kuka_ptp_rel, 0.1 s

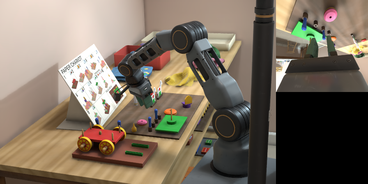R joints 17 31 93 -24 64 -69, 498 -202 116, -17 -32 -93, 90 -44 -2, 28. Torso joints 408. Base. Camera -351 1333 815, 47 -81 -35, -87 -48 -5

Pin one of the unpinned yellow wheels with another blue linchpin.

PTP_REL {A1 1.90, A2 -0.20, A3 0.26, A4 1.34, A5 -1.02, A6 -1.44}
